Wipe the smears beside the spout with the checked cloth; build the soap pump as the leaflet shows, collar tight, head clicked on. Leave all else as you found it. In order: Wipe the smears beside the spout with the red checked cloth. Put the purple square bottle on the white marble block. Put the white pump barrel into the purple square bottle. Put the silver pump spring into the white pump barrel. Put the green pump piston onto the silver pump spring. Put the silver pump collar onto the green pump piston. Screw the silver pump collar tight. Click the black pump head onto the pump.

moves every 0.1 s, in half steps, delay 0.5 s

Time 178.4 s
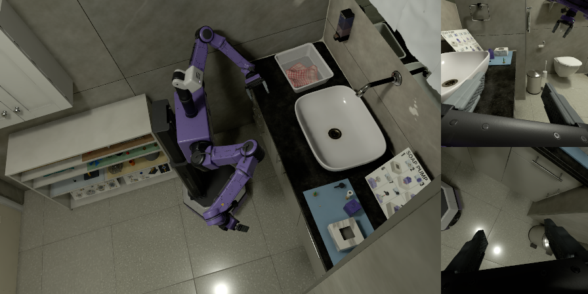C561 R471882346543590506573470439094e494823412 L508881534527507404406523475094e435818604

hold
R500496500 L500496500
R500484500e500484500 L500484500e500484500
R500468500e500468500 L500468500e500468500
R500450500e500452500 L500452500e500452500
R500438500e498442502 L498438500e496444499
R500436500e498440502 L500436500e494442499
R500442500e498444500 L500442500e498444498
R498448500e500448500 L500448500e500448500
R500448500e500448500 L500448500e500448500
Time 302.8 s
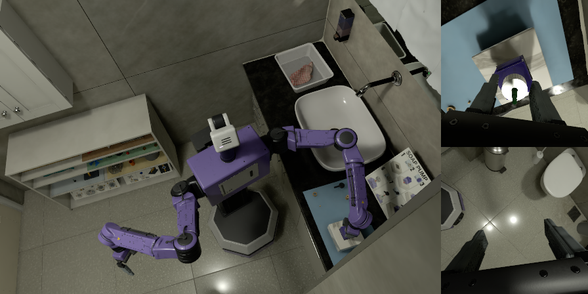C561 R360853300522590462470470410094e429794304 L600901338500600500475500403051e596823418

L500500500500364500500
L500500502500364500500e497484494
L500500502500364500500
L500500502502364500500e497488494
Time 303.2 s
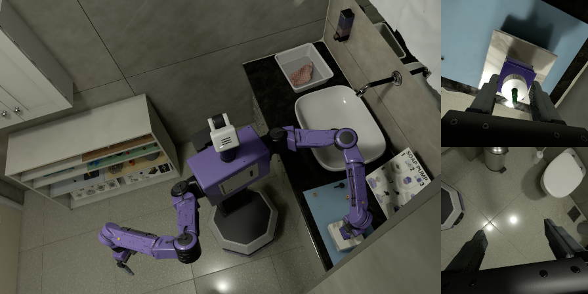C561 R360853300522590462470470410094e429794304 L600901338500600500551500414051e595821417

L500498500500364500500
L500500500500364500500
L500500500500366500500e495478493
L500500500500366500500
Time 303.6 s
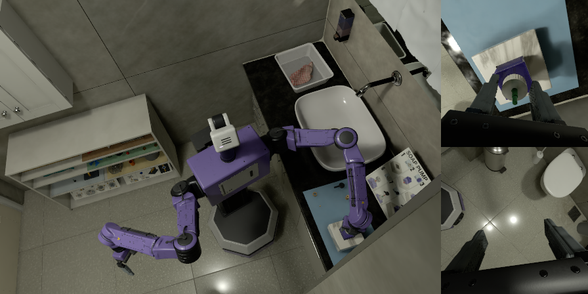C561 R360853300522590462470470410094e429794303 L600902338500600500597500477051e595818417

L500498500500374500500e495482493
L500498500500388500500
L500500500500416500500
L500500500500452500500
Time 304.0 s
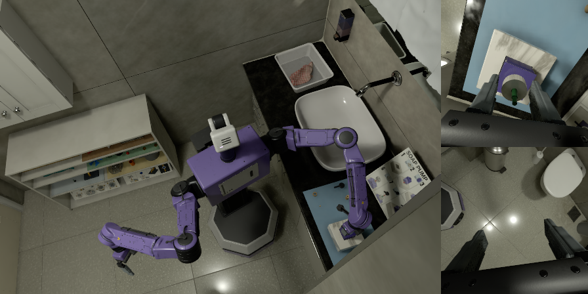C561 R360853300522590462470470410094e429794304 L600902338500600500584500554051e594815416

hold
hold
hold
L500500500500500500460
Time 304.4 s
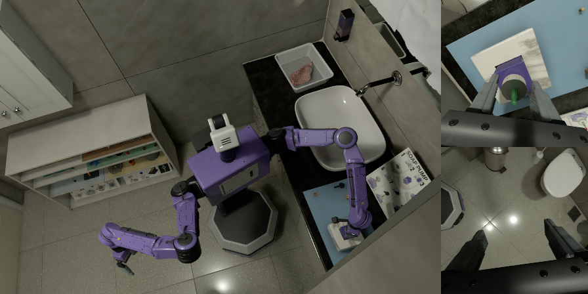C561 R360853300522590462470470410094e429794304 L600901338500600500528500596051e593812414

L500500500500500500460
L500500500500500500460
L500500500500500500490
L500500500500500500490
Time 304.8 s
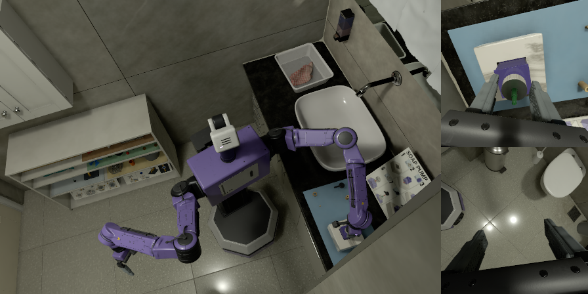C561 R360853300522590462470470410094e429794304 L600901338500600500513500599051e593810413

L500502500500500500490
L500504500500508500500
L500506500500544500500e505516507
L500506500500588500500
L500506502500620502500
L500506502500632502500e506522513
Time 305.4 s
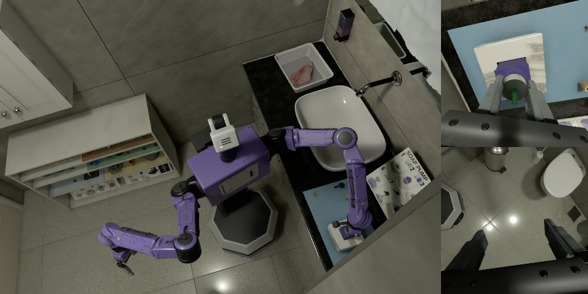C561 R360853300522590462470470410094e429794304 L600901338500600500513500599037e593810413

L500504502500636502500
L500504502500636502500
L500504502500636502500e505524509
L500504502500636500500
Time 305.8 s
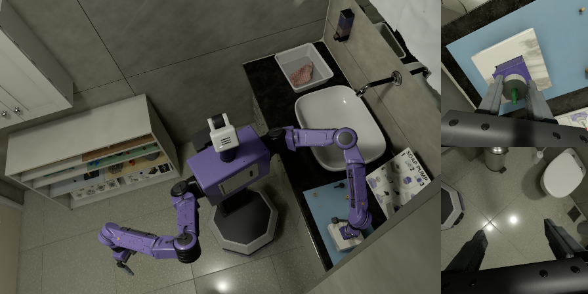C561 R360853300522590462470470410094e429794304 L600901337500600500542499591037e593812414

L500504502500638500500
L500504502500638502500e503520508
L500504502500638502500
L500504502500636500500
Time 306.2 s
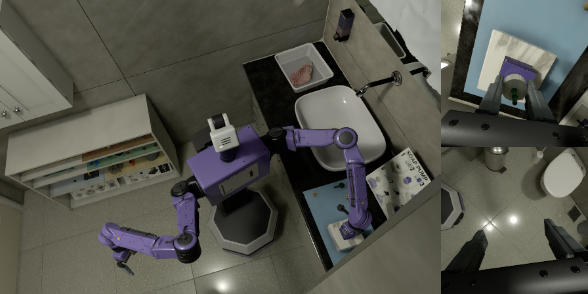C561 R360853300522590462470470410094e429794304 L600901337500600500594500534037e594815415

L500504502500636500500e503518504
L500504502502636500500
L500504502502638500500
L500502502502638500500e502518502
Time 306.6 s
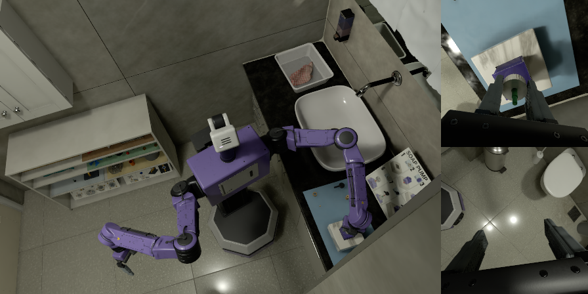C561 R360853300522590462470470410094e429794304 L600902337500600500585500447037e595819417

L500502502502638500500
L500502502502636500500
L500502502500636500500
L500502502500636500500e501516506
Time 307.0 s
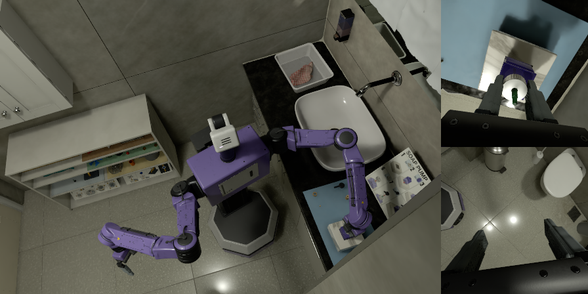C561 R360853300522590462470470410094e429794304 L600902337500600500531500405037e595821418

L500502502502636500500
L500502502502634500500
L500502502500622500500
L502502500500606500500
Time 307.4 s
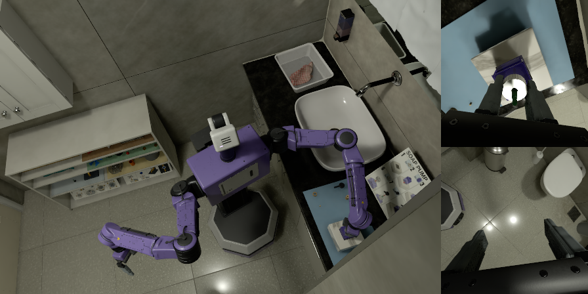C561 R360853300522590462470469410094e429794303 L600902337500600500453500412037e596823418

L500502500500570500500e501510506
L500502500500536500500
hold
hold
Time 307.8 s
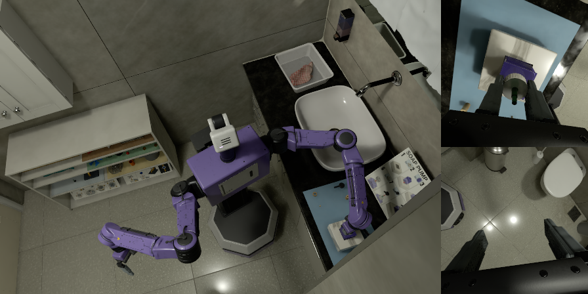C561 R360853300522590462470470410094e429794304 L600902338500600500405500469037e596826419

hold
L500500500500502500515
hold
L500500500
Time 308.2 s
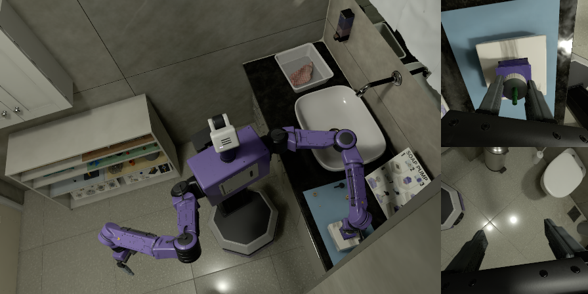C561 R360853300522590462470469410094e429794304 L600902338500600500400500507036e596827419

hold
L500500500500494500500
L500500500500462500500
L500500500500422500500
L500500500500394500500
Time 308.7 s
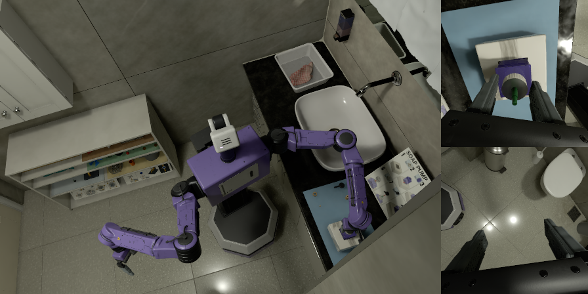C561 R360853300522590462470470410094e429794304 L600902338500600500400500508051e596827419

L500500500500382500500e500492500
L500500500500380500500
L500498500500378500500
L500500500500378500500
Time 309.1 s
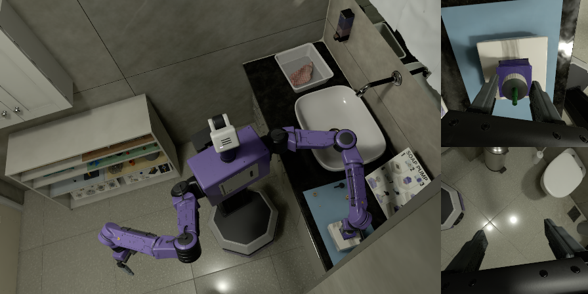C561 R360853300522590462470470410094e429794304 L600902338500600500400500496051e596827419

L500500500500378500500e500492498
L500500500500378500500
L500500500500380500500
L500500500500392500500
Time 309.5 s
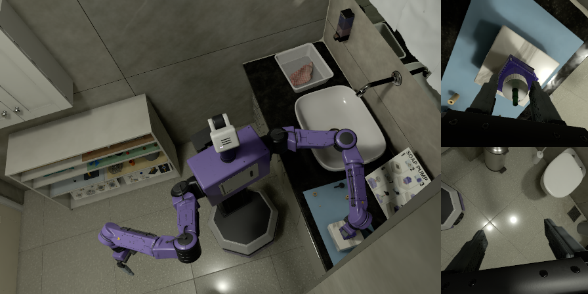C561 R360853300522590462470470410094e429794304 L600902338500600500431500428051e596825418

L500500500500410500500
L500498500500442500500
Le500502502
hold
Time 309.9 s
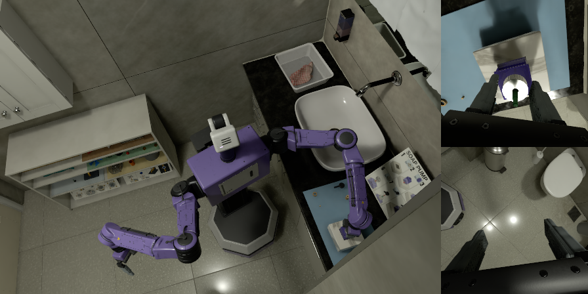C561 R360853300522590462470470410094e429794304 L600902338500600500496500400051e596823418

hold
hold
hold
L500480500
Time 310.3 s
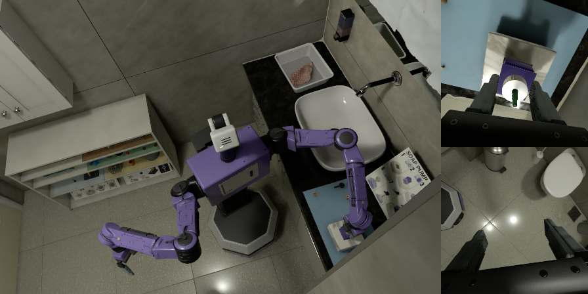C561 R360853300522590462470470410094e429794304 L600902338500600500535500406051e595821417

L500456502
L501426510501500496500
L501412526505500491500
L504428560509500481500
L509456596514500468497e500498575
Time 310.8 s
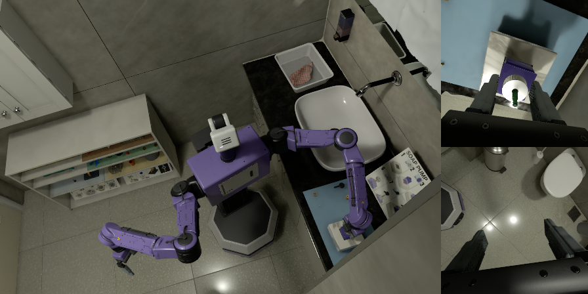C561 R360853300522590462470470410094e429794304 L600902338500600500537500407051e595822418

L512482619517500459500
L513492629518500457500
L513496629518500457500
L511500630520500457500
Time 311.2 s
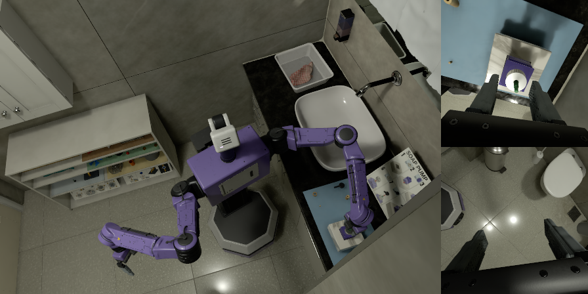C561 R360853300522590462470470410094e429794304 L600892339502600500537500407051e595818421

L509504630520500455500
L509510630520498455500
L511526626518498457500
L510544622519498459497
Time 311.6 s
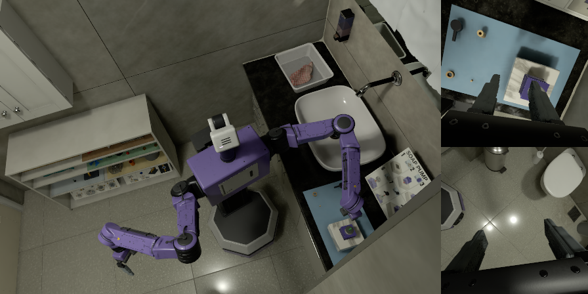C561 R360853300522590462470470410094e429794304 L602886357522597508536499407048e595819435

L508568608517500463500
L506586590514500468500
L503602568511500476500
L500610548508500483500
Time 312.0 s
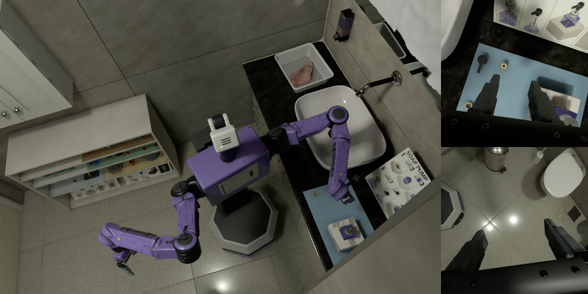C561 R360853300522590462470470410094e429794304 L604887381549585518536499407048e590828455

L500600528
L500582514
L499552506
hold
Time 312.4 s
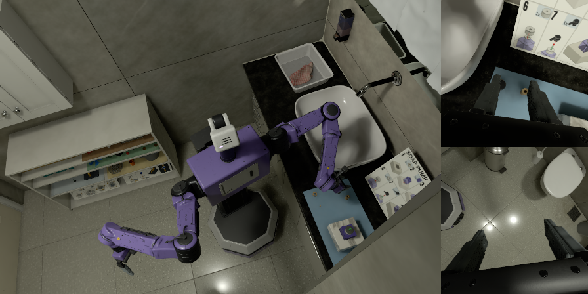C561 R360853300522590462470470410094e429794304 L606896397564573525537500407045e586833463

hold
L500502500500500500500
L500500500
hold
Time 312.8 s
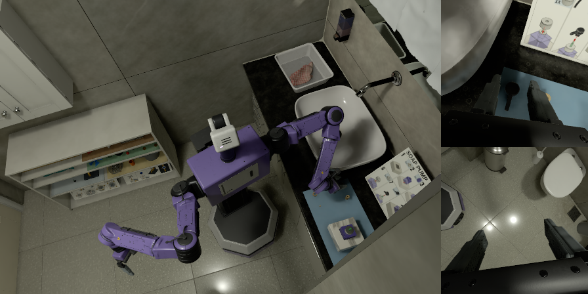C561 R360853300522590462470470410094e429794304 L606913403569567527537500407045e589832456

hold
L515518504
L529534508
L529542508
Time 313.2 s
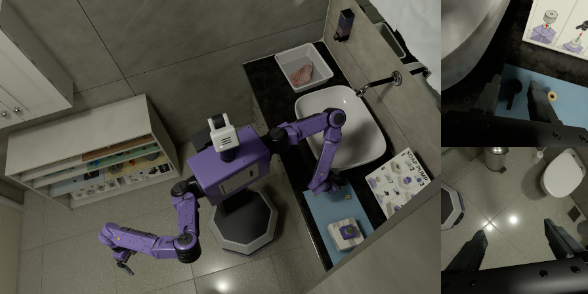C561 R360853300522590462470470410094e429794304 L606917404569567527537500407045e591831453

L516534502
L506524499
L500514500
L498508500
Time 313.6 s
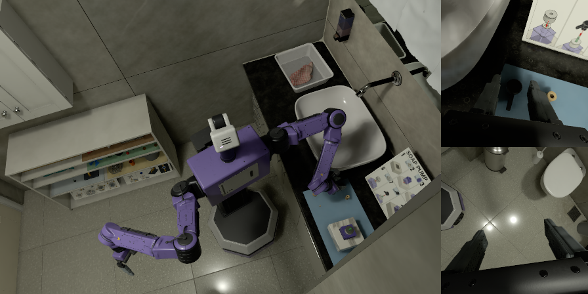C561 R360853300522590462470470410094e429794304 L607917404569567527537500407045e591831453

L498504500
hold
hold
L500500500500500500460
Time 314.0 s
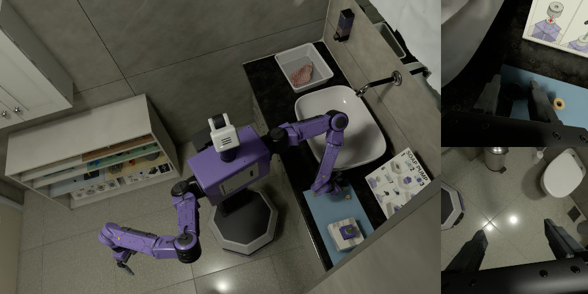C561 R360853300522590462470470410094e429794304 L611923404569567527537500407045e592831449

L500500500500500500460
L500500500500500500469
hold
hold
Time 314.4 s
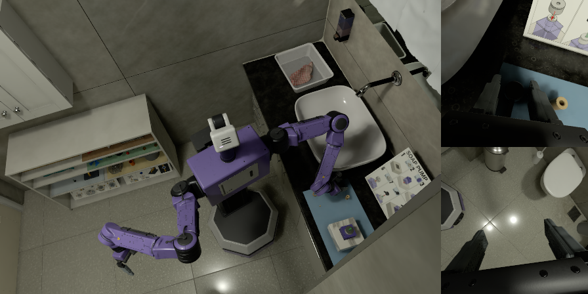C561 R360853300522590462470470410094e429794304 L610925405569567527537500407045e593831448

hold
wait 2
L500478498
L499456492
L495436466
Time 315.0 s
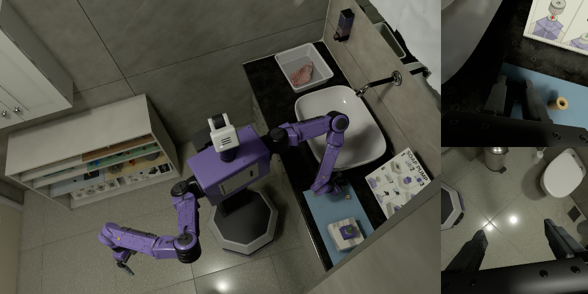C561 R360853300522590462470470410094e429794304 L610925405569567527537500407028e593831448

L491428437
L489426407e521474431
L489428388e527468403
L488430381
L486432381
L486432381
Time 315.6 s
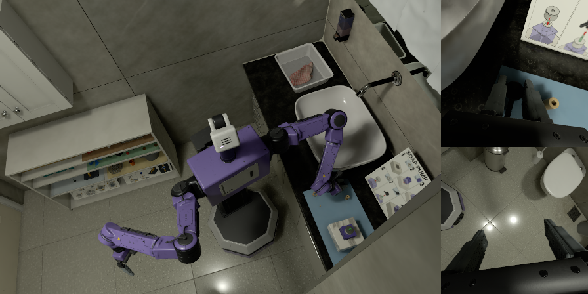C561 R360852300522590462470469410094e429794304 L610917402569567527537500407028e592830450

L484432381
L486432379
L486432379e482462399
L486432381e477466406
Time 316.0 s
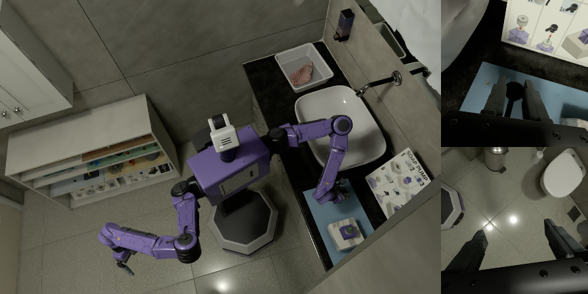C561 R360853300522590462470470410094e429794304 L608905383569567528537500407028e596824433

L485436385e472472409
L486452397e471480417
L488472413
L493488445
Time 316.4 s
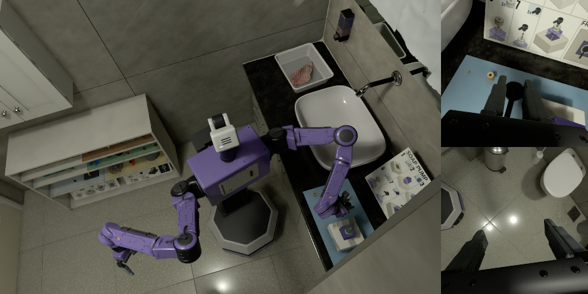C561 R360853300522590462470469410094e429794304 L606895366569567528537500407028e595818418

hold
hold
hold
hold
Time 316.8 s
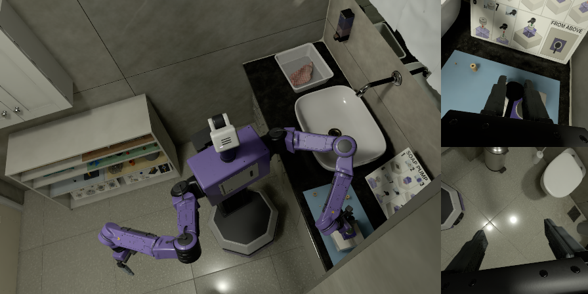C561 R360853300522590462470469410094e429794304 L603884346569567528537500407028e591812402

hold
L502512498
L502520498
L502524498
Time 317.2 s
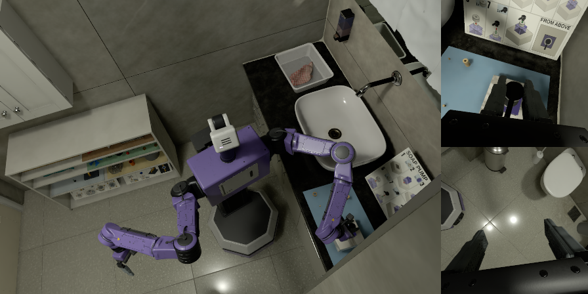C561 R360853300522590462470470410094e429794304 L602883339569567527537500407028e588812397

L502518498
L502514500
L500512500
L498510500
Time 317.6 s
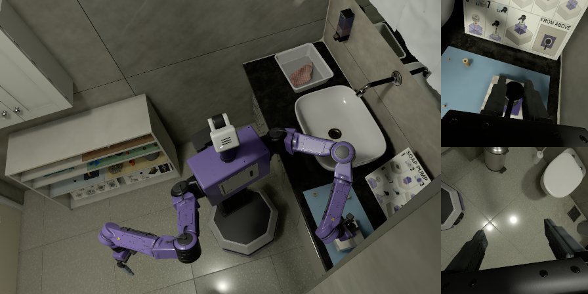C561 R360853300522590462470470410094e429794304 L602883339569567527537500407028e588812396

L498508500
L500508500
hold
hold
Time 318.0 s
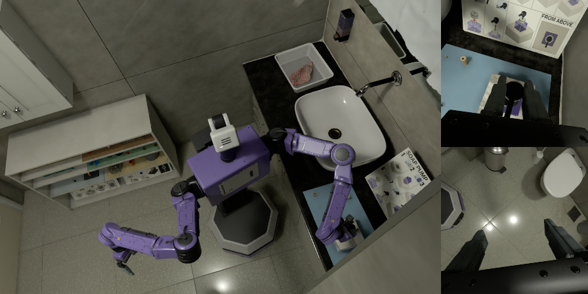C561 R360853300522590462470470410094e429794304 L603887338569567527537500407028e588814395

hold
L502510502
L500514502
L500516502
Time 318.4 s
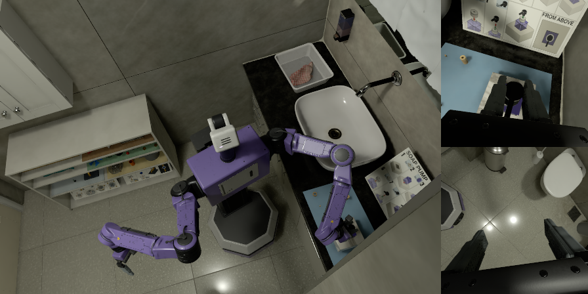C561 R360853300522590462470470410094e429794304 L602888338569567527537500407028e588814395

L500516500
L502520502
L502522502e502514500
L502524502e504518503
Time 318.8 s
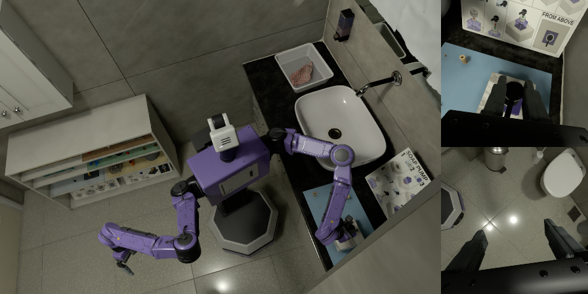C561 R360853300522590462470470410094e429794304 L602888338569567527537500407028e588814395

L502522500
hold
hold
hold
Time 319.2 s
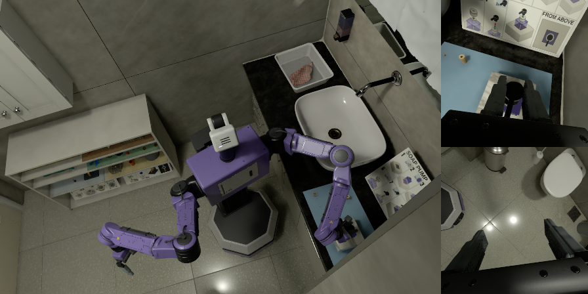C561 R359853300522590462470470410094e429794304 L602890338570566527537500407028e588815394

hold
L502510502
L502502502
L502496502
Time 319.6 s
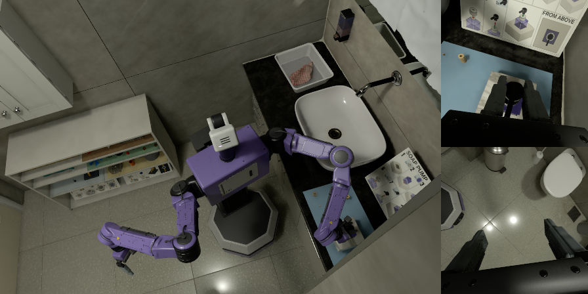C561 R359853301522590462470469410094e429794304 L602890338571565527537499407028e588817394

L502492502
L502488502
L500488500
L500490500
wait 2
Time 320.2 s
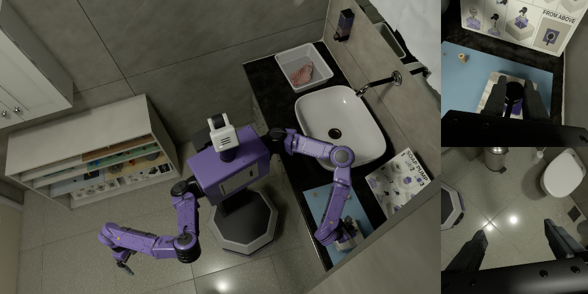C561 R360853300522590462470470410094e429794304 L602890338569567527537500407028e588816395

hold
hold
L498502500
L498506500
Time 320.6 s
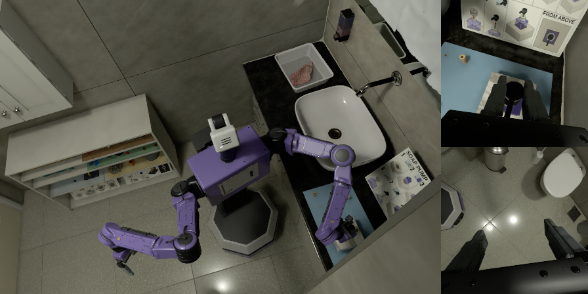C561 R360852300522590462470470410094e429794304 L602889338569567527537500407028e588815395

L498510500
L500510500
L500508500
L500504502500500500532
hold
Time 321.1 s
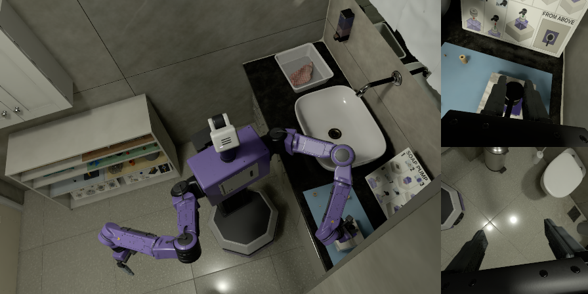C561 R360853300522590462470470410094e429794304 L603889338569567527537500407028e588815395

hold
hold
hold
hold
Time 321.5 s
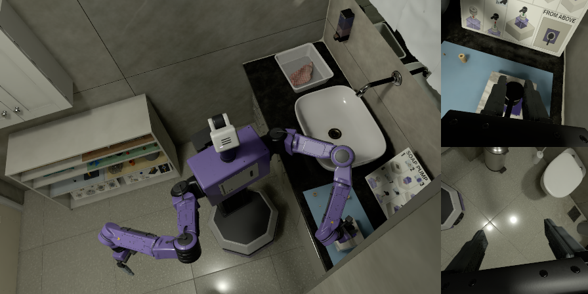C561 R360853300522590462470470410094e429794304 L603890338569567527537500407028e588816394

L498470500
L495440505500500500504e502470518
L484416516e504456530
L472412534500500500508
L455412556
L441412573502498500508
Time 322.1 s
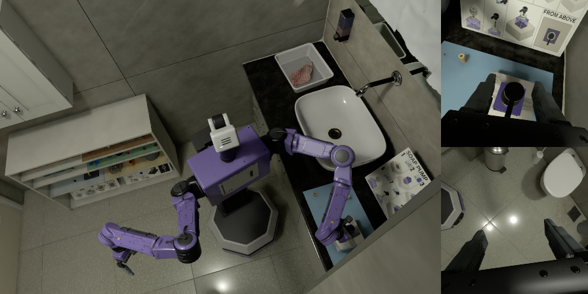C561 R360853300522590462470470410094e429794304 L603890338569567527537500407060e588816395

L431414584e490424558
L431418584502498500500
L450444563
L474470534
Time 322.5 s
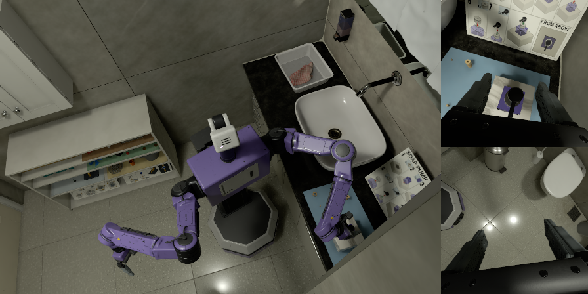C561 R360853300522590462470470410094e429794304 L600879341569567527536500407073e589809399

hold
hold
hold
hold
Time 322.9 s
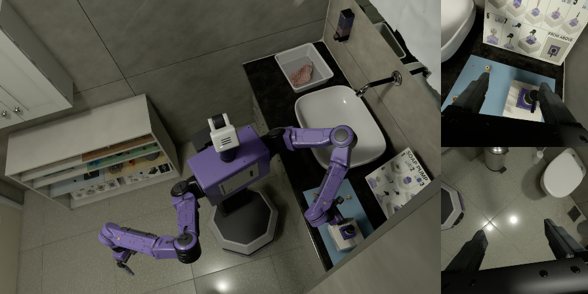C561 R360853300522590462470470410094e429794304 L590864353569567527536499407081e587797409

hold
hold
hold
hold
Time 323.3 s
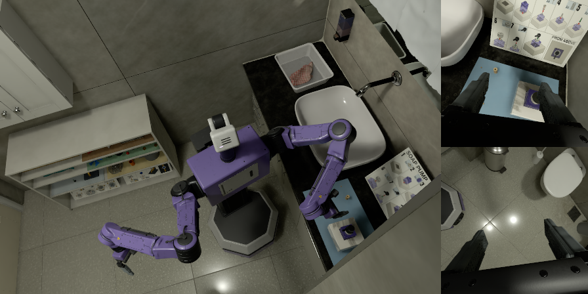C561 R360853300522590462470470410094e429794304 L587860357569567527537500407081e586793411

hold
hold
hold
hold
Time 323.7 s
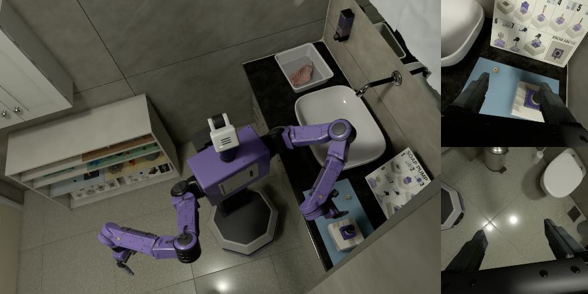C561 R360853300522590462470470410094e429794304 L587860358569567528537500407081e586793411

hold
hold
hold
hold
